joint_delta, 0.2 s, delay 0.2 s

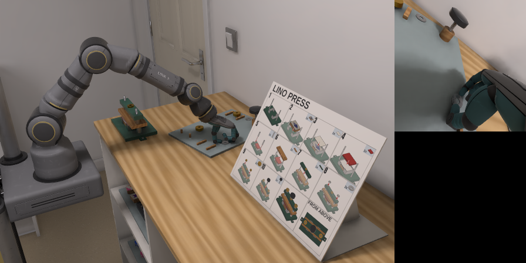R joints 17 35 7 93 -38 19 46, 594 -119 955, 0 0 -100, 90 -43 0, 11, tips 14 22 91, 15 54 92, 5 36 62. Torso joints 593. Base. Camera -3 -1328 1652, 34 83 -43, 91 -41 -7

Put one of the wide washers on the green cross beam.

R507495507498505508491489t500504498i501495498m500500497 B500500500
